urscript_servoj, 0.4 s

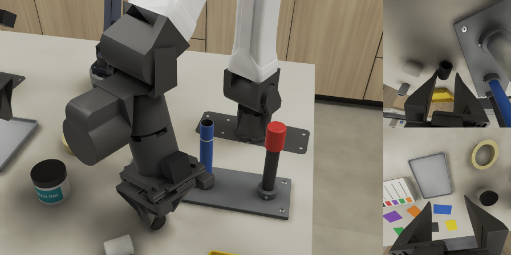R joints 42 12 94 73 90 36, 262 -84 105, 0 1 -100, -10 100 1, 75. L joints 23 0 127 50 109 81, 305 213 22, 17 28 -94, -86 51 0, 40. Camera 676 387 499, -74 -24 -62, -31 95 0
servoj([0.7294, 0.2168, 1.6492, 1.2699, 1.5674, 0.6327]) # right
rq_move(0) # right
servoj([0.3953, 0.0016, 2.2085, 0.8796, 1.9026, 1.4202]) # left
rq_move(119) # left

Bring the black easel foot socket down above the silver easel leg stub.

servoj([0.2139, 0.0291, 2.1608, 0.9054, 1.6175, 1.2489]) # left
